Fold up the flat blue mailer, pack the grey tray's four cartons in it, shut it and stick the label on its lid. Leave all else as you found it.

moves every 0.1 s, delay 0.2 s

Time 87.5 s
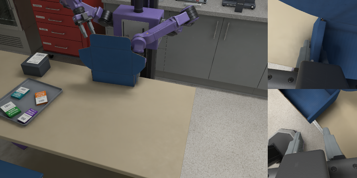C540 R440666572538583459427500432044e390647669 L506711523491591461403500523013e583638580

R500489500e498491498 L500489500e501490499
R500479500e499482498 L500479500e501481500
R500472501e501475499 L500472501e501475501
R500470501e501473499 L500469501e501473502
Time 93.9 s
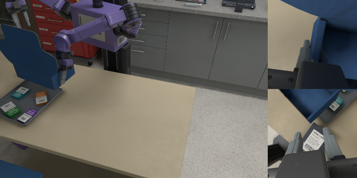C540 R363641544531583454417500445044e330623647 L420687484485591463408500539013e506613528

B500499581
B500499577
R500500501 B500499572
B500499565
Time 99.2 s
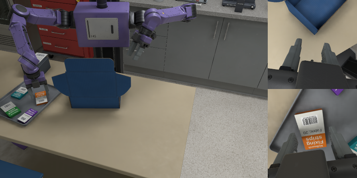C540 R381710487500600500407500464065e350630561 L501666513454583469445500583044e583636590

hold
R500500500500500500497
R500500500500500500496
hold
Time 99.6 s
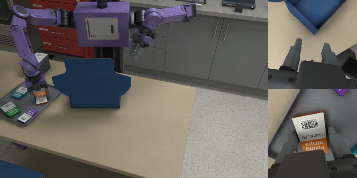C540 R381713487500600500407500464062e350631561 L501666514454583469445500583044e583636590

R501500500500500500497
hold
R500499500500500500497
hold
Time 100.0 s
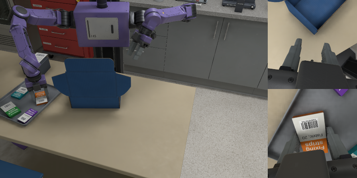C540 R381713487500600500407500464058e350631561 L501666514454583469445500583044e583636590

R500500500500500500497
hold
hold
hold
hold
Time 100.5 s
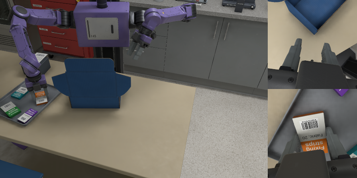C540 R381713487500600500407500464054e350631561 L501666514454583469445500583044e583636590

R503472501
R508444501500501500500e503479510
R523426503500503500500e510471510
R538432506500505500500
R556450506500507500500
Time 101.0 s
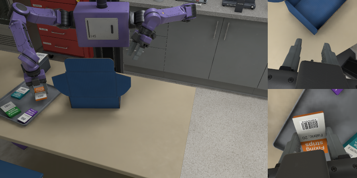C540 R386695488500600500406500466054e351625563 L500666514454583469445500583044e583636590

R568468504501508500500
R577485502501509500500e547484484
R580494501501510500500e550490482
R581499501500510500500e553495482
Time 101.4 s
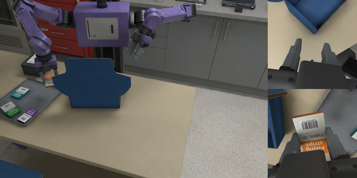C540 R406684489500600500403500474054e365615561 L501666514454583469445500583044e583636590

R581500501500510499500e556498484
R582501502499510499500e559502486
R582501501499510499500e561507488
R582501501500510499500e564513490
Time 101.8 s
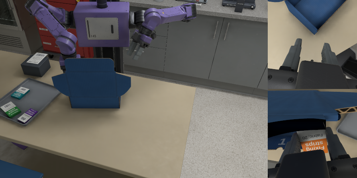C540 R436683489500600500401500487054e385614554 L501666514454583469445500583044e583636590

R578506501500510499500e563519492
R560527501500508499500e549524491
R538550500499505500500e531527490
R516563499
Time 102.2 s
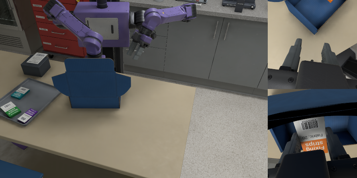C540 R465689490500600501400500499054e407620551 L501666514454583469445500583044e583636590

R504562499
R499550499
R499536499
R500520500
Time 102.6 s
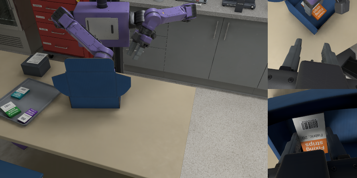C540 R468708490499600500400499501054e412629547 L501666513454583469445500583044e583636590

hold
R499502500
hold
hold
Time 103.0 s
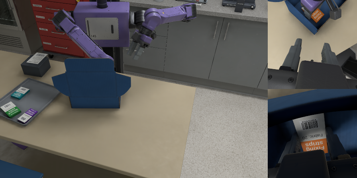C540 R468713490500600500400500500054e412631547 L501666514454583469445500583044e583636590

R500500500500500500512
hold
hold
hold
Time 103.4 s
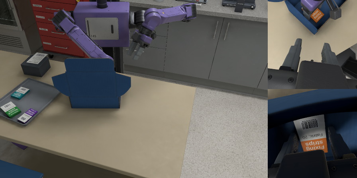C540 R468713490500600500400500500066e412631547 L501666514454583469445500583044e583636590

R500495500
R500472500
R499445500e493479508
R495426501
R487427502500501500500
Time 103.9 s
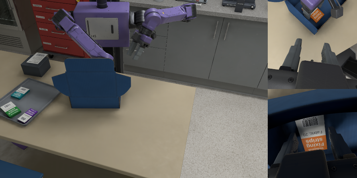C540 R468705490500600500400500500066e411628548 L501666513454583469445500583044e583636590

R465448504500504500500
R442472505501506500500e452470513
R425491507501508500500e439474514
R420498508501508500503e437480516
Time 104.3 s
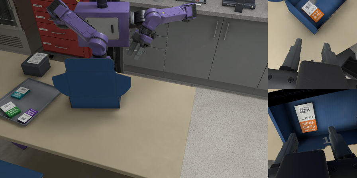C540 R454684491500600499400500505066e402616553 L501666514453583469445500583044e583636590

R419500509501508500500e440484519
R420501509501508500500e442489521
R420501509501508501500e445494523
R420501509500508501504
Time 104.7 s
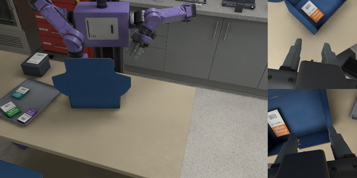C540 R425683494501600500401501515066e380610560 L501666514453583469445500583044e583636590

R419502509501508501500
R419503509501508500500e453504527
R420508508501508500500e455510525
R421513508500508501500e457514524
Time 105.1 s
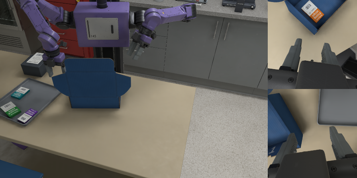C540 R400683497500600500403501524070e362609569 L501666514453583469445500583044e583636590

R421518508500508501500e461516523
R421520509501508501504e464519522
R422521509501508501500e467521521
R426520508501507501500
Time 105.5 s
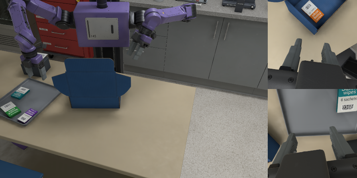C540 R372688500501600500406501533071e347615578 L501666514453583469445500583044e583636590

R449515506500505501500
R474508503
hold
hold
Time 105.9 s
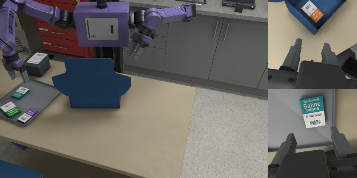C540 R352694502501600500408501539074e339620583 L500666514454583469445500583044e583637590

hold
hold
hold
hold
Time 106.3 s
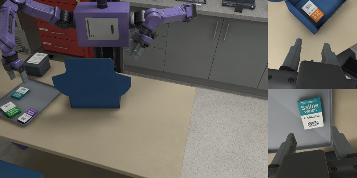C540 R352694502500600500408500539074e339620583 L501666514454583469445500583044e583636590

R497517492
R494533485500500500497
R493542484
R494539489e499517484
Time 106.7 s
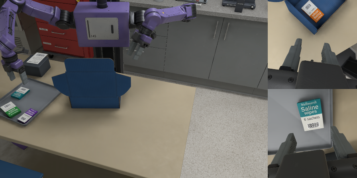C540 R352699500500600500408500539073e340622580 L501666514454583469445500583044e583636590

R497532496500500500497
R499525500
R500515500
hold
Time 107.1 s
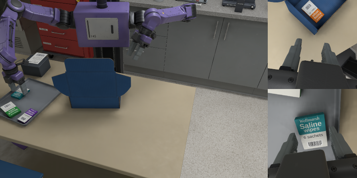C540 R350711497500600501408500539068e340627575 L501666514454583469445500583044e583636590

hold
R500500500499500500497
hold
R500499501500500500497
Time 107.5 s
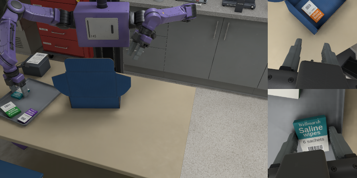C540 R350713497500600500408500539065e340627574 L501666514454583469445500583044e583636590

hold
R500500500500500500497
hold
R500500500500500500497
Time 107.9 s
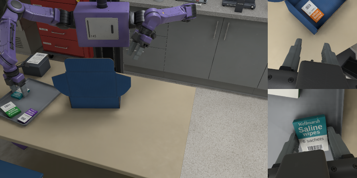C540 R350713497500600500408500539059e340627575 L501666514454583469445500583044e583636590

hold
hold
hold
R506473499500499500500
R514448499500498500500e506481509
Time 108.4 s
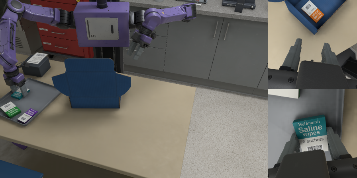C540 R350713497500600500408500539057e340627574 L501666514454583469445500583044e583636590

R535439497500495500500e513475505
R556452497500493500500e521476496
R572465495500491500500e529476487
R576471494500491500500e533478484
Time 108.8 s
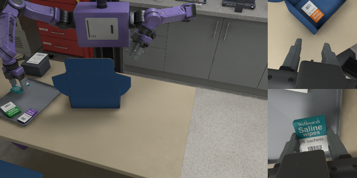C540 R361696496500600500406500535057e344620576 L501666514454583469445500583044e583636590

R577474495500491500500e535481482
R577477495500490499500e538484481
R579484495500490499500e541489478
R580491494500490499500e544493476
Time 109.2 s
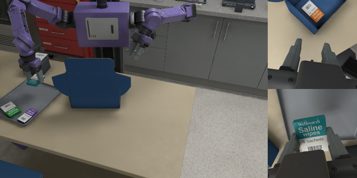C540 R388686494499600500403499524057e356612570 L501666514454583469445500583044e583636590

R582498494500490500500e546498475
R582500494500490499500e549501475
R581501495500490499500e551506476
R578505495500490499500e551510478
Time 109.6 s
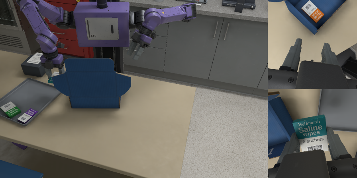C540 R413684492499600500401499513057e373611561 L501666514454583469445500583044e583636590

R560527496500492499500e540517479
R538550497e527522480
R516564498499498499500e512524482
R505562498e506522485
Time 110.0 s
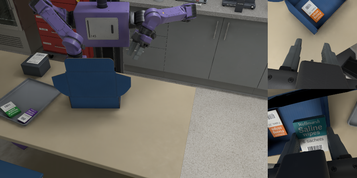C540 R439689491499600501400499502057e389616553 L501666514454583469445500583044e583636590

R500550499e502519488
R499536500
R499520500
hold
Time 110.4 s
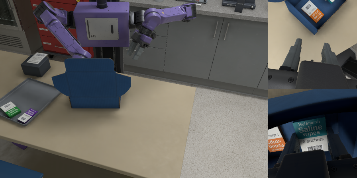C540 R442711490500600500400500500057e391623548 L501666514454583469445500583044e583636590

R499502499500500500500
R499500500
hold
R500499500500500500512
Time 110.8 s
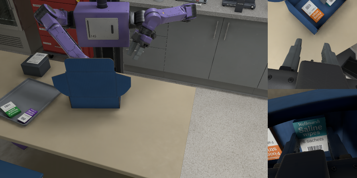C540 R442713490500600500400500500057e391624548 L501666514454583469445500583044e583636590

hold
hold
hold
R500496500
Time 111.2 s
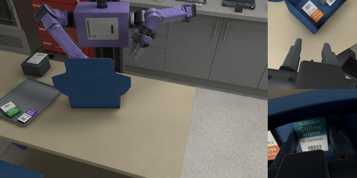C540 R442713490500600500400500500069e391624548 L501666514454583469445500583044e583636590

R500472500
R499446500
R495426500500499500500e492473517
R487427501500497500500e487476517
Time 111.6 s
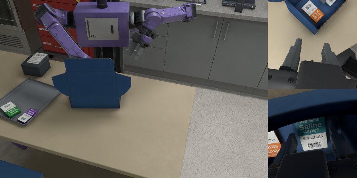C540 R442705490500600500400500500069e390620550 L501666513454583469445500583044e583636590

R465448500500491500500e472484515
R442473498500486500500e456493514
R425492498501482500500e445502513
R420498498501481500500e444507515
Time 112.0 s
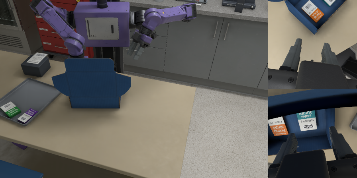C540 R431684490500600499400500491069e381613556 L501666514453583469445500583044e583637590

R419500499501480501500e447511516
R420501498500480501500e451514517
R421504493500480501500e457518513
R422509486500481500503e466522508
